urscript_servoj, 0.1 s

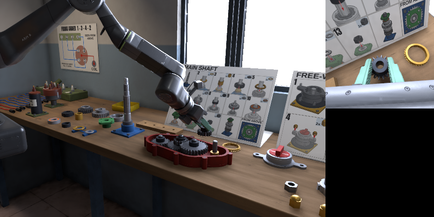R joints 38 67 56 53 22 112, 681 -459 62, 69 -17 -70, -24 -97 0, 31. Torso joints 459. Base. Camera -81 -975 372, 70 67 -26, 69 -72 0
servoj([0.6695, 1.1754, 0.9731, 0.9169, 0.3796, 1.9569])
rq_move(184)
set_torso([0.459])
set_base([0.000, 0.000, 0.0000])

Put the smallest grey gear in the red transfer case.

servoj([0.6921, 1.1029, 1.0004, 0.8269, 0.4075, 2.0555])
rq_move(233)
